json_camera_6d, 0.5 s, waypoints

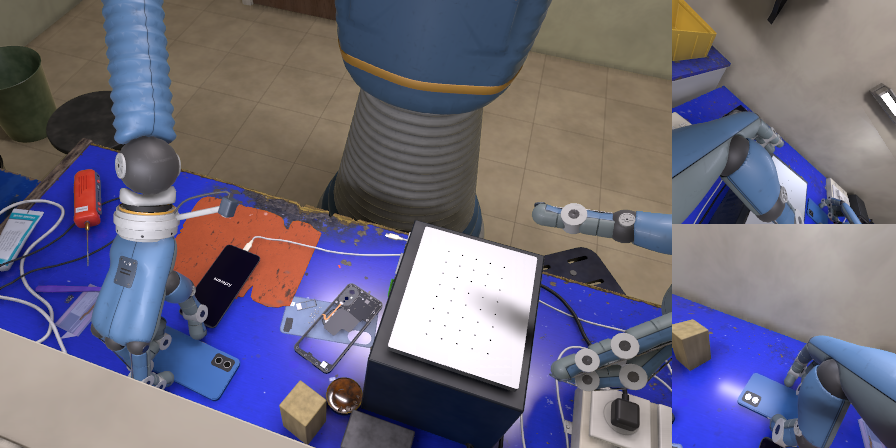R -250 210 856, 18 66 73, -42 72 -55, 38, tips 28 31 190, 28 119 191, 11 70 120, -18 64 107. L 266 76 625, -95 11 30, -2 -96 29, 154, tips 26 17 196, 37 -167 199, 7 -168 200, -22 -169 194. Camera 829, 2 -62 -79
{"right": {"position": [-0.250, 0.210, 0.856], "rotation": [0.889, 0.209, -0.407, -0.422, 0.720, -0.552], "gripper": 0.038, "thumb": [0.028, 0.031, 0.190], "index": [0.028, 0.119, 0.191], "middle": [0.011, 0.070, 0.120], "ring": [-0.018, 0.064, 0.107]}, "left": {"position": [0.266, 0.076, 0.625], "rotation": [-0.321, -0.266, -0.909, -0.023, -0.957, 0.288], "gripper": 0.154, "thumb": [0.026, 0.017, 0.196], "index": [0.037, -0.167, 0.199], "middle": [0.007, -0.168, 0.200], "ring": [-0.022, -0.169, 0.194]}}

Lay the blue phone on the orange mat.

{"right": {"position": [-0.250, 0.214, 0.861], "rotation": [0.889, 0.208, -0.408, -0.422, 0.718, -0.553], "gripper": 0.022, "thumb": [0.028, 0.036, 0.189], "index": [0.028, 0.114, 0.190], "middle": [0.011, 0.070, 0.116], "ring": [-0.018, 0.065, 0.103]}, "left": {"position": [0.266, 0.076, 0.625], "rotation": [-0.321, -0.267, -0.909, -0.023, -0.957, 0.289], "gripper": 0.154, "thumb": [0.026, 0.017, 0.196], "index": [0.037, -0.167, 0.199], "middle": [0.007, -0.168, 0.200], "ring": [-0.022, -0.169, 0.194]}}
